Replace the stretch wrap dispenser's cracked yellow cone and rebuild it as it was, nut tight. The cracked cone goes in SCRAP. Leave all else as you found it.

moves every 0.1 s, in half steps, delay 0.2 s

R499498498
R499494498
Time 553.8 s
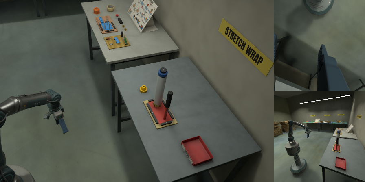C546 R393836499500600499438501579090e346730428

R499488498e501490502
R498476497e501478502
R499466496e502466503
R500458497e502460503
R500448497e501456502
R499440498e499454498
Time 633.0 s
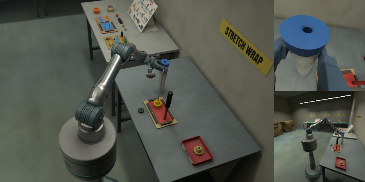C546 R577820623583556507509499400067e490724551

R499486496
R499472496
R499440496
R498414491
R495390486
R496384481502498499500
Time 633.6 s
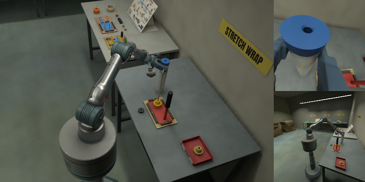C546 R577814623582556507509499400067e489718548

R496384475
R497386470502496499500
R494386469
R494386469502496499500
R493388468
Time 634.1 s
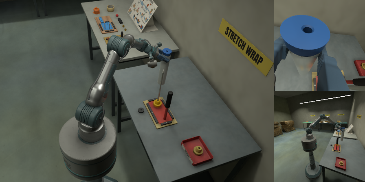C546 R576786618582556510512499401067e484700536

R495386466502496499500
R494386465
R492388463502496499500
R493390460
R493390458502496499500
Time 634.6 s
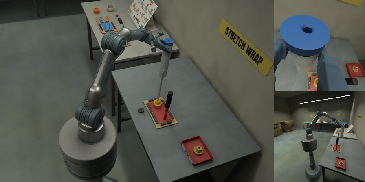C546 R575758611582556512515499401067e478687521

R494390455
R493392453502496499500
R491396447502496499500
R489400441503496500500
R487406430503496500500
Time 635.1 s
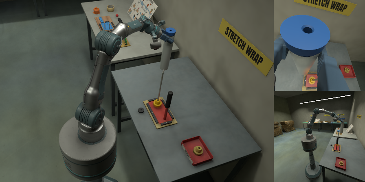C546 R573734602582556515518499402067e473680510

R487418422502496499500
R485444416
R486470418500498500500
R491498444
R495514474
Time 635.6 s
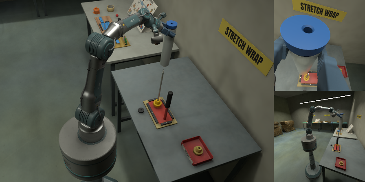C546 R570713585581556518522500402067e465672492

R498516494
hold
hold
hold
R496496495
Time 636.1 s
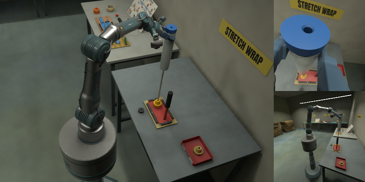C546 R569715578581556518522499403067e463671487

hold
R499498498
hold
R498496497503500500500
hold
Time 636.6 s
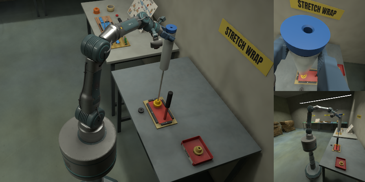C546 R569715578581556518522500403067e462671487

hold
R498508497499500498500
R495526496497500500500
R496554498
R498574497
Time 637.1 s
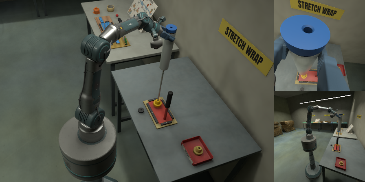C546 R569716577581556518522500403067e462671487

R498592497
R498600497
R498604497
R498604497498500501500
R498604497
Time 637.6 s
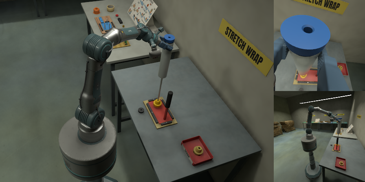C546 R569736578581556518522499403067e464672490

R498604497
R498604497
R499602496
R499602496
R498598497
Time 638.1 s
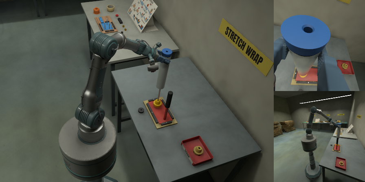C546 R569766578581556518523498403067e472676502

R498582497
R498562497
R498544497
R498534497
R498528497
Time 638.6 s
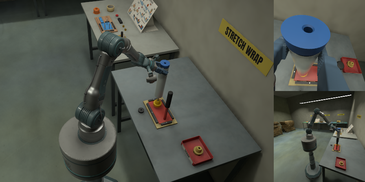C546 R569788578581556518523498403067e479682512

R499528496
R499528496
R499528496
R498528497
R498528497
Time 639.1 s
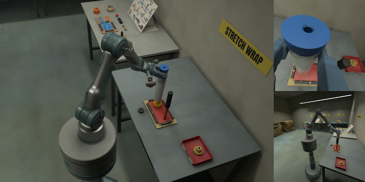C546 R569797578581556518523498403067e482686517

R498528497
R498528497
R498522497
R499512498
R499504496
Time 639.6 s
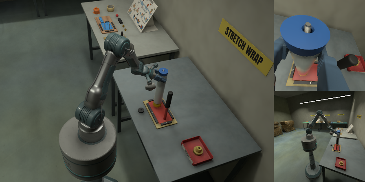C546 R569804578581556518523498403067e485689520

hold
hold
hold
R500500497500500500515
R499500496500500500518
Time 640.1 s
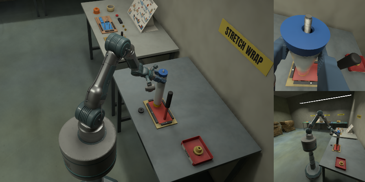C546 R569806578581556518523498403067e486690522

hold
R499496496
hold
R498496497
R490496490
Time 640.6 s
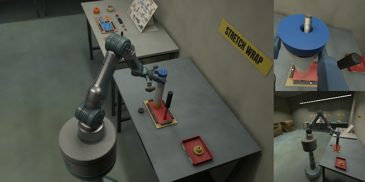C546 R569806578581556518523498403085e486690521

R478492484
R450484477
R424476475
R414462475496498505500
R420458477494496512475
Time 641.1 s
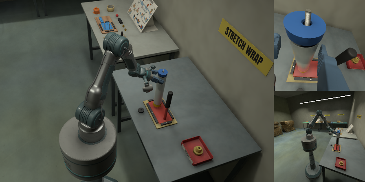C546 R560803574581556518523498403085e480686518

R448486484488492521500
R472528489484490529500
R487570492481488534500
R484594495482486536500
R480608493484486535500
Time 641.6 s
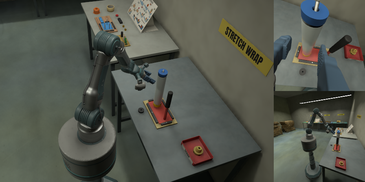C546 R547805571567572516530493405060e475681512

R477614490482488533500
R478618487482488533500
R477618490482488533500
R480616490484488532500
R479616488484488532500
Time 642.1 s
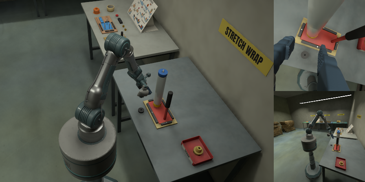C546 R543832569545589510542489410060e485690521

R478616487484486532500
R479614488484486532500
R479606488486488531500
R480596490488490527500
R484570492490492520500
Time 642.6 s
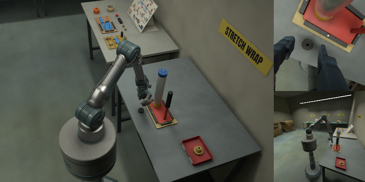C546 R538862567518598499554489417060e500709534

R488542494494494512500
R494516495
R496502495501500502500
hold
hold
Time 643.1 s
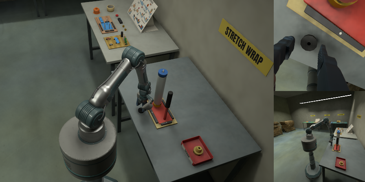C546 R535875566505600493559491420060e507723540

hold
hold
R500508500500496500500
R500520500500494500500
R500532503500492500500
R500536503500492500500
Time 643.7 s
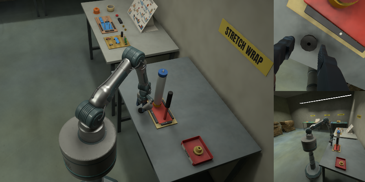C546 R535877566505600493561492421060e508725541

R497532500
R497522500500498500477
R497510500
R497502500
R497498500
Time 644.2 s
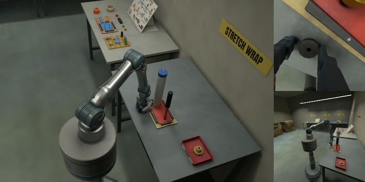C546 R535884567505600493564491424060e509730543

hold
hold
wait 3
R499486498
R499468498
R498440497
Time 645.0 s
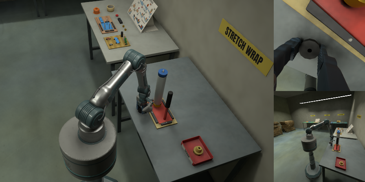C546 R535884567505600493564491424046e509731543

R499416496
R499396496
R499386496500502500500
R498384497
R499384498498502501500
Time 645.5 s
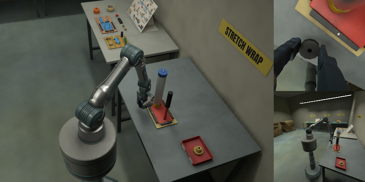C546 R535863567506600494564492423046e503713536

R499384498498502501500
R500382497
R499382496
R498384497500502500500
R498384497
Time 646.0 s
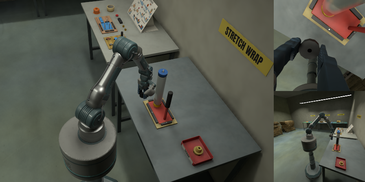C546 R535834567506600494563491422046e493695523

R500384497
R504384499498502501500
R508384501
R522388506
R536394511500502500500
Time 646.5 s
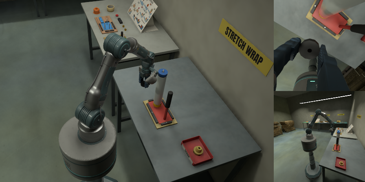C546 R535807567506600493561491422046e485685513

R556406518
R572418526500502500500
R587436533500502500500
R594452535500502500500
R592472533
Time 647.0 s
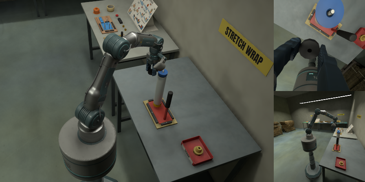C546 R550782573505600493560491421046e487685511

R582488529502502499500
R553508518
R523520508
R504516499
hold
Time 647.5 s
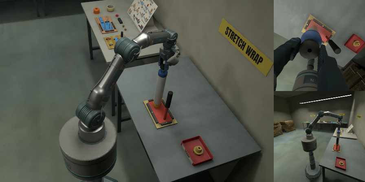C546 R567780580504600493559492420046e497693517

hold
hold
R499500498
R499502498
R499506498
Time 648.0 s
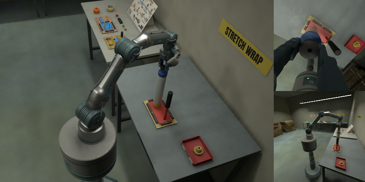C546 R567781580505600493559492420046e498694518

R499508498
R499510498
R499508498
R499510498
R498510497
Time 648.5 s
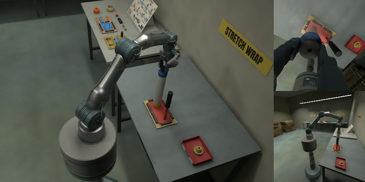C546 R568784580505600493559492420046e499695518

R498510497
R498508497
R499510498
R499508498
hold
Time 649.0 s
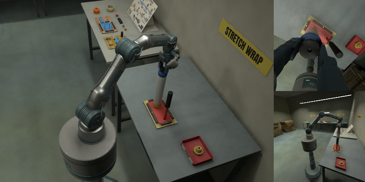C546 R568786580505600494559492420046e499695518

R499498498
hold
hold
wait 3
R490500493500546500500
R482502489500592500500
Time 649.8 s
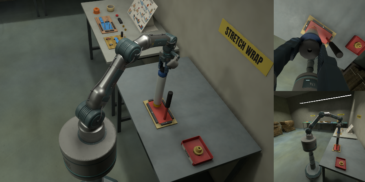C546 R568786580505600494559492420046e499695519

R476504491498618501500
R474504495500620503500
R474504499500622503500
R475504504500622503500
R477504510500622503500
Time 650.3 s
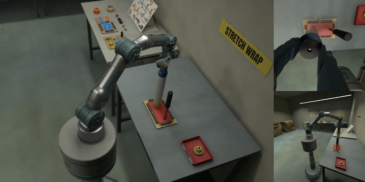C546 R564786579500600492492492401046e499695519

R480504513501622504500
R485502516502622503500
R489502518502622503500
R494502519501622504500
R498502521502620503500
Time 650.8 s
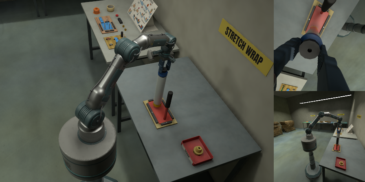C546 R558786583493600497406492468046e498695519

R504502519502620503500
R509502518502622503500
R514500515502622503500
R517500512504622502500
R520500507504622502500
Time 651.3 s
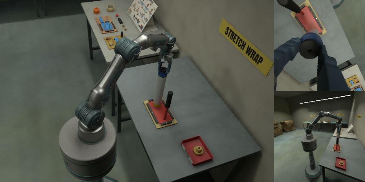C546 R559786588494600504419493558046e498695519

R522500503504622502500
R523500498506622501500
R522500493506622501500
R522500489506620501500
R520500483504620499500
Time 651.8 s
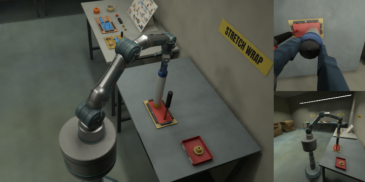C546 R564786591501600507510493599046e499696520

R517500480504622499500
R513500478503622498500
R508500474503622498500
R504500472500622497500
R498500471500622497500
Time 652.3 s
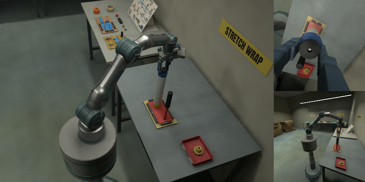C546 R569787587507600503591493540046e499696519

R495500474499612498510
R496498481499574498500
R498498487499530498513
R501498492
hold
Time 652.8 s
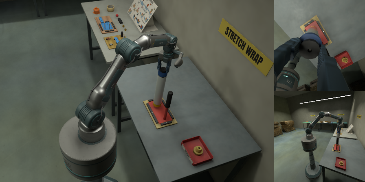C546 R569787582507600496585492448051e499695519

hold
R499496498500492500500
R505496506500450500500
R510496517500406497500
R509498526500380497500
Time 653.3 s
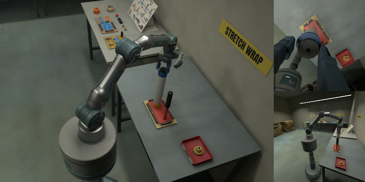C546 R569786581507600496587492452059e499696519

R500498530500374497500
R490498530500374500500
R482496526500374500500
R477496520502374499500
R474496515502374499500
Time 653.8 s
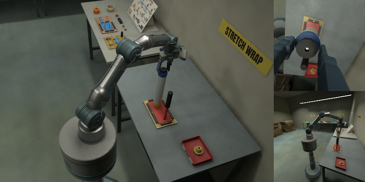C546 R570787589507600504585492552059e500697520

R469496508502374499500
R466498505502374499500
R466498495500374500500
R467498490500374500500
R470498483500374500500
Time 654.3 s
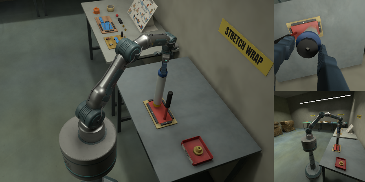C546 R564787592501600509503491600059e499696520

R473498478500374500500
R478498471500376500500
R486498468500376500500
R494498465500374500500
R498498464499374498500
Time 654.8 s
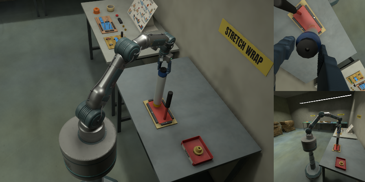C546 R557787588493600504412492547059e498695519

R506498465499374498500
R512496469499374498500
R520496473499374498500
R523498478499374498500
R527498482499374498500
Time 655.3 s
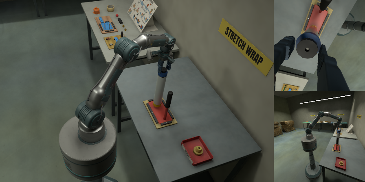C546 R558787580493600496419492442059e498694518

R529498488499374498500
R529496498499376498500
R526498508499384498477
R513498510499424498500
R502498506499468498500
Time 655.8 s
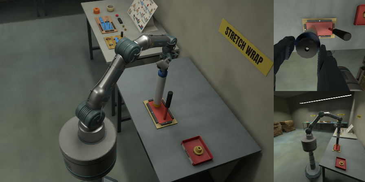C546 R566786578502600492526492404059e499695518

R496496501
hold
R498496497
hold
hold
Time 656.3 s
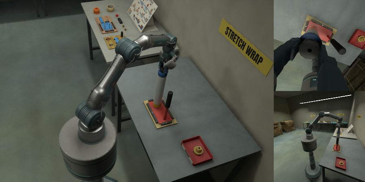C546 R567787579504600492547491412046e499695519

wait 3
R496494495
hold
hold
R498494497
hold
R495494496500508500500
R488494494500548500500
R478494491500594500500
